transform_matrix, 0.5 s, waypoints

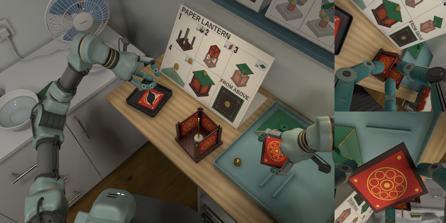R 433 -305 172, 20 33 -92, -56 81 17, 96, tips 0 -62 146, 45 26 146, -48 27 147. L 577 109 244, 27 -63 -73, 55 -52 65, 23, tips 0 20 147, 17 -9 146, -17 -10 146. Base. Camera -32 -168 1033, 52 21 -83, 26 -96 -8
right matrix: -0.801 -0.564 0.199 0.433 -0.486 0.808 0.334 -0.305 -0.349 0.171 -0.921 0.172; gripper: 0.096; thumb: 0.000 -0.062 0.146; index: 0.045 0.026 0.146; middle: -0.048 0.027 0.147
left matrix: 0.793 0.548 0.266 0.577 0.573 -0.523 -0.631 0.109 -0.207 0.653 -0.729 0.244; gripper: 0.023; thumb: 0.000 0.020 0.147; index: 0.017 -0.009 0.146; middle: -0.017 -0.010 0.146
base: 0.000 0.000 0.000

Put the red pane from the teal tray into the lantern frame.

right matrix: -0.165 -0.912 0.376 0.464 -0.669 0.383 0.636 -0.195 -0.724 -0.147 -0.674 0.249; gripper: 0.082; thumb: 0.000 -0.053 0.147; index: 0.037 0.021 0.146; middle: -0.038 0.019 0.146
left matrix: 0.389 0.881 0.270 0.543 0.760 -0.141 -0.635 0.026 -0.521 0.452 -0.724 0.313; index: 0.017 -0.010 0.146
